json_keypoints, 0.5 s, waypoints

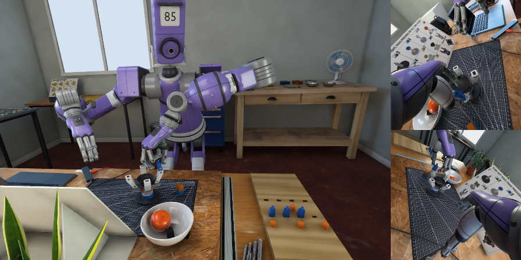R 416 -258 171, 0 -1 -100, 70 71 -1, 96, tips 15 -12 123, 21 106 124, 4 106 125, -13 107 122. L 448 7 147, -4 6 -100, -59 81 7, 29, tips 14 -25 125, 24 -69 126, 6 -68 125, -10 -41 62. Base. Camera 1081 223 479, -94 -11 -32, -11 99 -4
{"right": {"points": [416.5, -257.2, 290.7, 375.6, -299.3, 171.0, 457.1, -216.8, 170.3], "thumb": [15.1, -12.1, 123.0], "index": [21.1, 105.7, 124.2], "middle": [4.0, 106.4, 125.3], "ring": [-12.5, 106.8, 121.6]}, "left": {"points": [453.0, -0.1, 266.6, 433.6, 26.5, 148.6, 462.3, -12.9, 145.1], "thumb": [14.4, -24.9, 124.6], "index": [23.9, -69.2, 125.8], "middle": [6.1, -68.2, 125.5], "ring": [-10.1, -41.4, 62.4]}, "base": [0.0, 0.0, 0.000]}

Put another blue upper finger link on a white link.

{"right": {"points": [416.6, -257.4, 290.9, 375.7, -299.4, 171.2, 457.2, -216.9, 170.5], "thumb": [14.9, -12.0, 123.1], "index": [21.1, 105.6, 124.3], "middle": [3.9, 106.3, 125.3], "ring": [-12.6, 106.7, 121.6]}, "left": {"points": [453.4, 0.2, 270.9, 433.9, 27.0, 152.9, 462.9, -12.9, 149.4], "thumb": [14.5, -24.1, 124.6], "index": [23.9, -69.4, 125.8], "middle": [6.0, -68.3, 125.6], "ring": [-10.2, -40.4, 65.6]}, "base": [-0.1, 0.0, 0.000]}
